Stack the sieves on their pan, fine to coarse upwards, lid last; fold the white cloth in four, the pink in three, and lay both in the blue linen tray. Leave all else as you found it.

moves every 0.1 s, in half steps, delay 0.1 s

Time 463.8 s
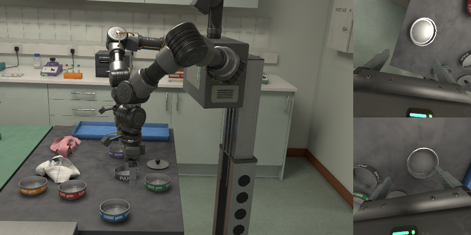C518 R440662662500600500477500597110e429550705 L468645533500600500477500597110e509531519

hold
B500500498
B502500491
B504500482
B505500473
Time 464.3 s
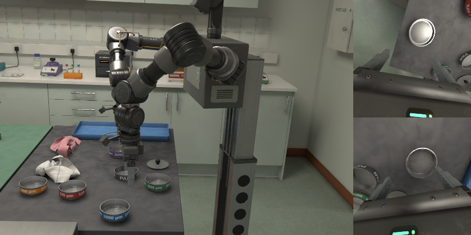C518 R439662665500600500479500598110e430550708 L464645535500600500479500598110e505531520

R498502504 L496500504 B506500465
B508500458
L498498504 B510500451
R500500502 B512499443
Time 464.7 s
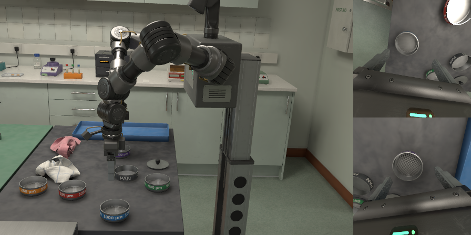C518 R437662679500600500491500600110e433550723 L445645547500600500491500600110e483531527

B512499437
B513499433
B514499430
B515499425
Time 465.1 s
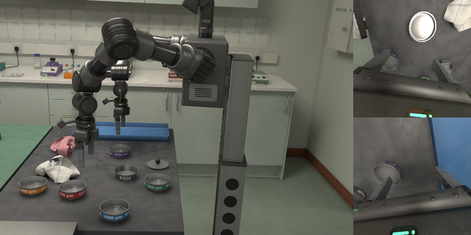C518 R436662702500600500512500599110e441550746 L417645571500600500512500599110e450531544

L500500502 B515499422
B516499419
B516499420
B516499419
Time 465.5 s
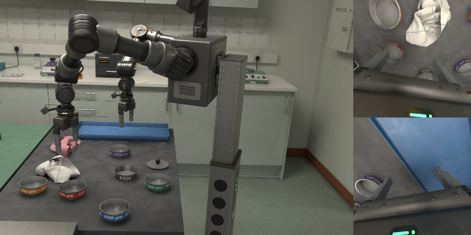C518 R441662728500600500536500593110e457550770 L391645606500600500536500593110e417531572

L502498500 B516499419
B515499422
R502498500 B515499424
B514499429
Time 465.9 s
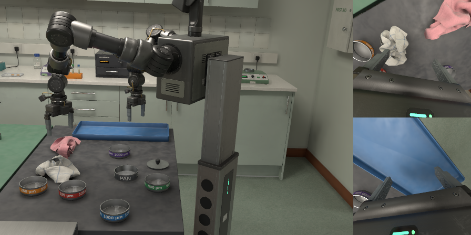C518 R453662753500600500557500582110e478550790 L375645646500600500557500582110e392531607

B514499433
B512499438
B511499445
B510499452
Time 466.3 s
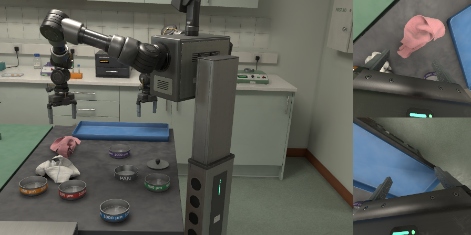C518 R466662770500600500572500570110e498550801 L369645681500600500572500570110e378531638

L502498496 B508499460
L500500496 B506499467
L500500496 B505499475
R498500496 L500500496 B503500483
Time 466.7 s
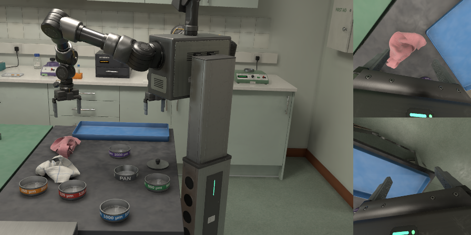C518 R475662779500600500579500562110e510550806 L369645699500600500579500562110e373531656

L500500496 B501500492
B497500497
B489500494
B479500489
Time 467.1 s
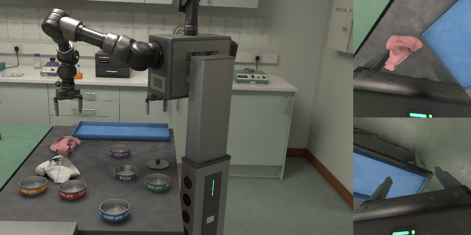C518 R477663778500600500580500560110e513550805 L370646701500600500580500560110e374531657

R504496496 L504496496 B469500482
B460501476
L506494498 B451501471
R506498498 B445501470
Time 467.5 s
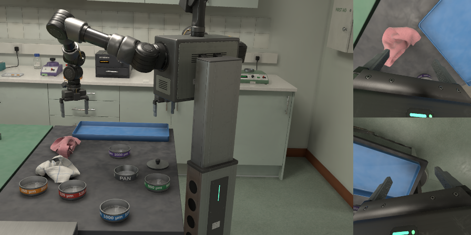C518 R494662767500600500584500555110e531550791 L382645697500600500584500555110e383531654

B439502468
B435502465
B435502466
B432502465
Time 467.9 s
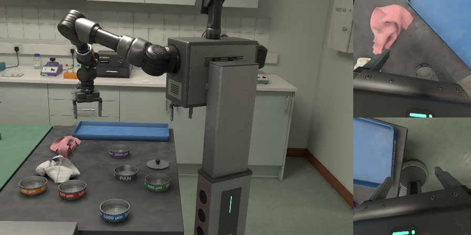C518 R519662747500600500589500546110e559550767 L400645688500600500589500546110e397531645

B434502464
B437502466
B440502468
B445502472
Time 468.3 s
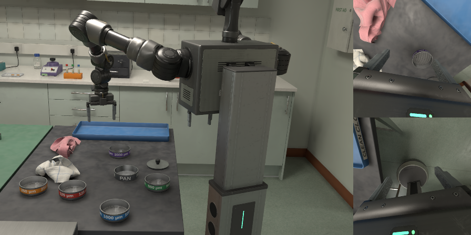C518 R540662726500600500593500538110e578550747 L417645679500600500593500538110e407531638

B451501476
B460501480
B469501484
L498502504 B479501489
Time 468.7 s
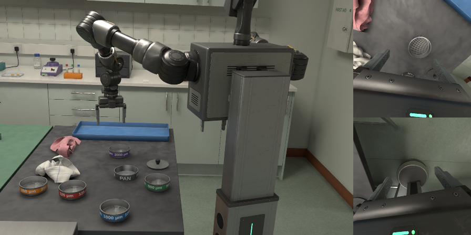C518 R557662707500600501595500530110e599550721 L430645670500600500595500530110e419531629

B489500495
B497500502
R496502504 B501500510
B502500519
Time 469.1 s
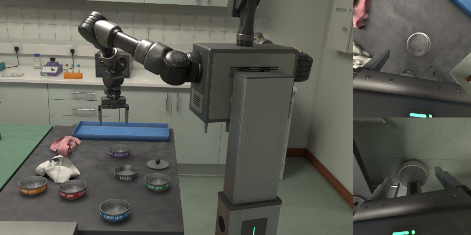C518 R557662705500600500595500530110e599550718 L430645668500600500595500530110e419530626

B502500529
L498500494 B502500539
R498498496 B503501547
L498500496 B504501554
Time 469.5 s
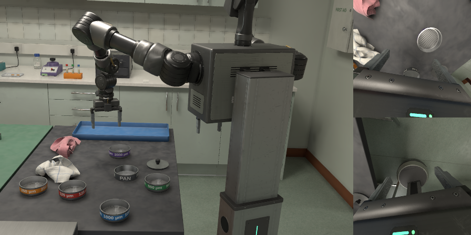C518 R544662704500600500591500541110e584550722 L422645652500600500591500541110e416531609

B504501560
B504501565
R500500500 B505501572
B505501576
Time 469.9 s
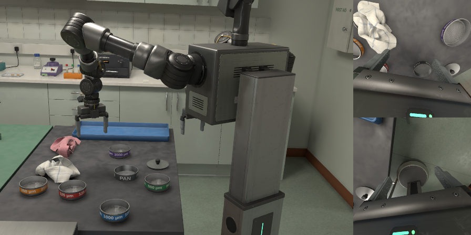C518 R521662699500600500581500558110e557550724 L412645623500600500581500558110e415531580

L500500496 B505501577
B505501578
B505501580
B505501577
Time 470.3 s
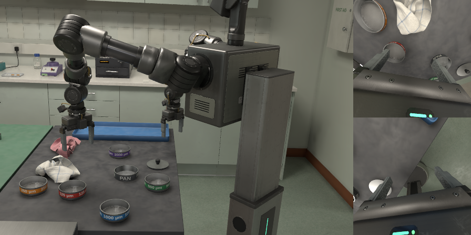C518 R495662686500600500565500576110e524550720 L408645586500600500565500576110e421531545

B505501575
B505501572
B504501566
B504501561
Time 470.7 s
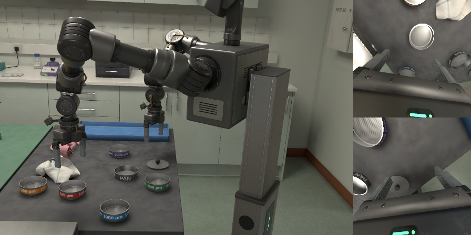C518 R477662671500600500548500587110e502550712 L411645556500600500549500587110e430531522

B503501555
B503501547
L500498502 B502501539
B502501529
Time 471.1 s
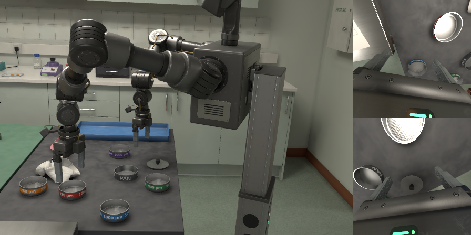C518 R464662656500600500533500595110e479550698 L419645531500600500533500594110e446531498

R502500502 L500500504 B501501521
B500501512
R502500504 L500498504
hold
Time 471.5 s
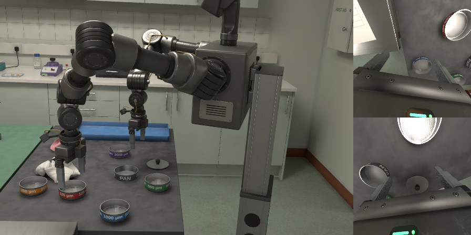C518 R462662652500600500529500596110e475550695 L421645526500600500529500596110e450531494

hold
hold
hold
B500500500
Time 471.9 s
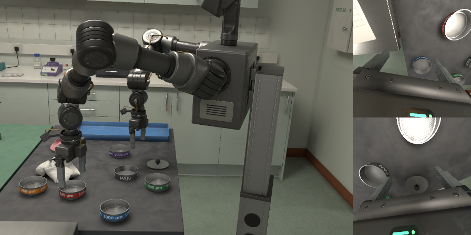C518 R462662652500600500529500596110e475550695 L421645526500600500529500596110e450531494

hold
hold
hold
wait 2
L500498498
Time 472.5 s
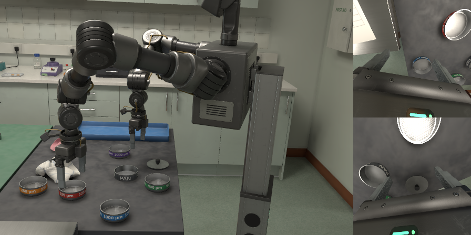C518 R462662652500600500529500596110e475550695 L421645526500600500529500596110e450531494

L498496492500502502500
L497490484498504502500
L495486474498504504500
L491482464496506504500
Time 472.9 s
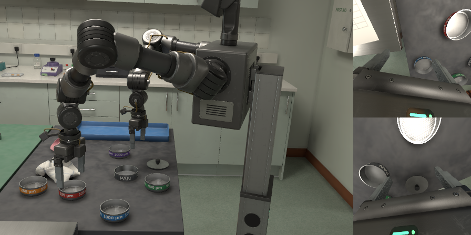C518 R462662652500600500529500596110e475550695 L420643523498600499531501595110e451529491

L492478454496508506500
L492474446494510506500
L494472440494510506500e531478473
L496470434494512506500e537478467
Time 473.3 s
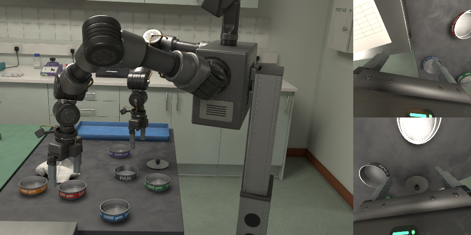C518 R462662652500600500529500596110e475550695 L418638511494600496537506593110e457526485

L501468428494514506500e543482462
L507470424494514506500e548486458
L511474420492514506500
L517478419492516504500
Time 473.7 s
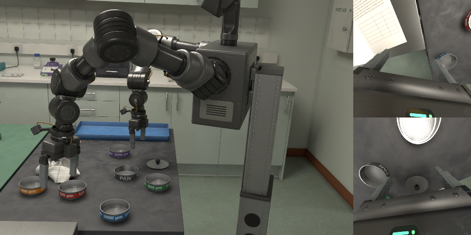C518 R462662652500600500529500596110e475550695 L419632495489599492547512588110e468523476

L523482421494516502500
L527488425494514502500
L531496429496514502500
L536504433496514500500e556524456
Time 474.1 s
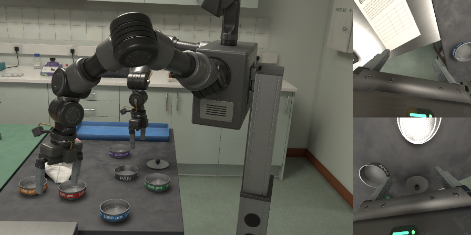C518 R462662652500600500529500596110e475550695 L425629478486599490556516581110e481524465

L538514441498514498500e554532458
L540524449500516496500e550540460
L539532461502518494500e543548464
L537540475502520494500e539552467
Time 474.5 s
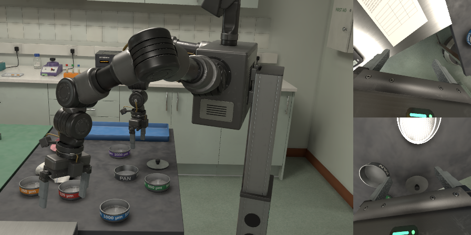C518 R462662652500600500529500596110e475550695 L433634467488599492566514573110e492533456

L534544489502522494500e527558475
L530548503504526494500e525562477
L523552515506530494500e515566483
L515550525506532494500e502566490
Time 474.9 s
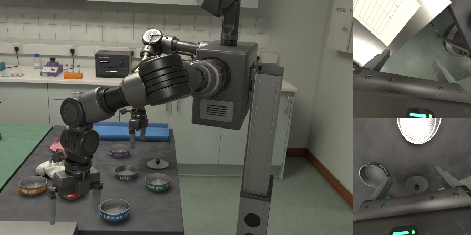C518 R462662652500600500529500596110e475550695 L440644467491600498580509559110e497546451

L511550534506536494500e496564494
L504546542506540494500e486562499
L496540546504540496500e478554507
L492536550504542496500
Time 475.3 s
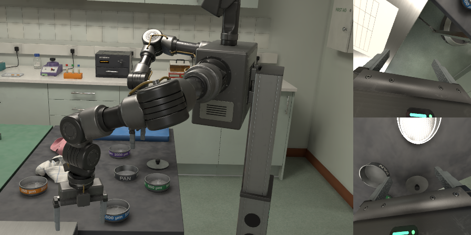C518 R462662652500600500529500596110e475550695 L441655475495600505594503534110e495559451

L488530552504542496500
L482524551502542498500e465544515
L480516549502542500500e463526517
L476510547500542500500e459518521
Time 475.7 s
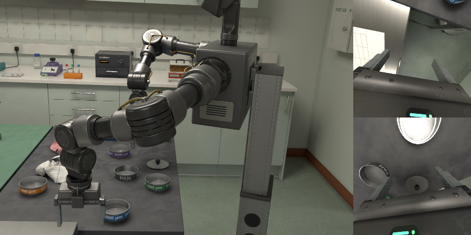C518 R462662652500600500529500596110e475550695 L437660486499600508600501502110e487568455

L476506543498538500500e457516522
L477502539498536500500e459512523
L477498533496534502500e463504521
L477496527496532502500
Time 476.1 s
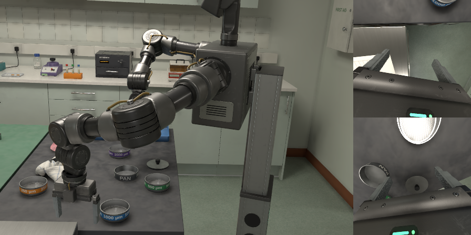C518 R462662652500600500529500596110e475550695 L432661495501600506597501474110e479571459

L477492523496528502500
L481492519496524502500e473498517
L481492515496522502500e475490515
L484492511496516502500
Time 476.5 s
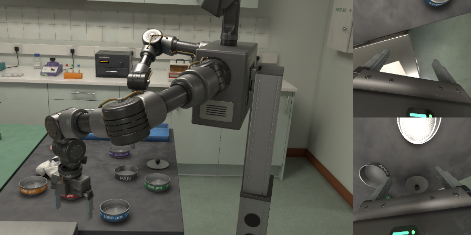C518 R462662652500600500529500596110e475550695 L428659499500600503589501455110e473570463

L488492510496514500500
L492494506496510500500
L494496504498506500500
hold
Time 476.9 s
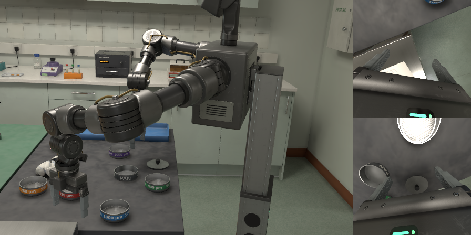C518 R462662652500600500529500596110e475550695 L425658500500600500586500448110e470570465

hold
L500500510500500502460
L497502524500500502460
L494508546500500500460e471502523
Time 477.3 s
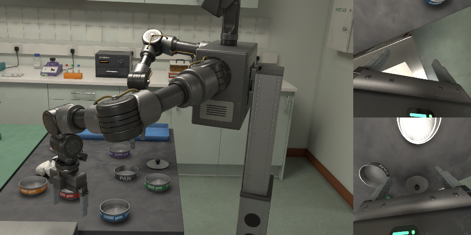C518 R462662652500600500529500596110e475550695 L425658503500600500585501448109e469571466

L492512566e457500536
L491512584500500500460e446498548
L490514596500500500464e440498558
L488516600e437504568
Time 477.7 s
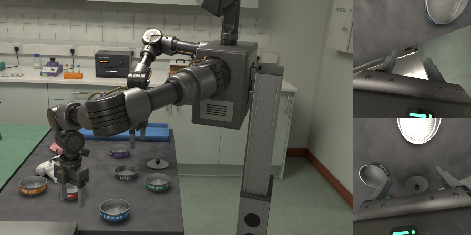C518 R462662652500600500529500596110e475550695 L423661520500600500586500448070e458570476

L488516600e441504570
L490516600e445506574
L490516598
L488516602
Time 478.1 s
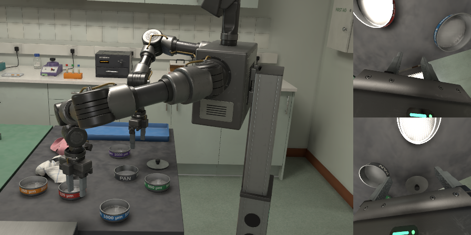C518 R462662652500600500529500596110e475550695 L421665542500600500586500448044e446572492

L490516598
L491514588e465510579
L491512574e469496573
L494508552e480494551
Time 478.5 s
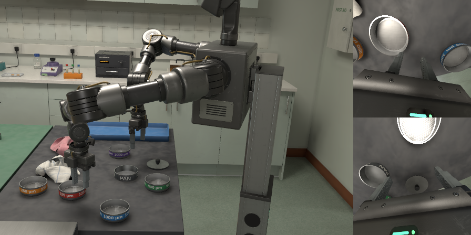C518 R462662652500600500529500596110e475550695 L419668561500600500586500448044e438574509

L499504532
L500500512
L500500502
hold
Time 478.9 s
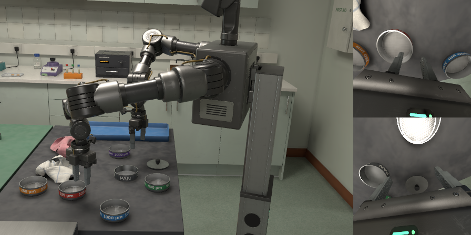C518 R462662652500600500529500596110e475550695 L418669565500600500586500448044e437574513

hold
L500510500
L500524500
L500542500
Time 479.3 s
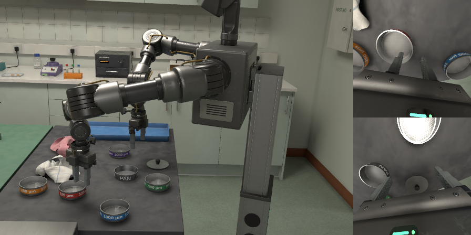C518 R462662652500600500529500596110e475550695 L418671565500600500586500448044e437576514

L500554498
L500546498
L500530500
L500514502
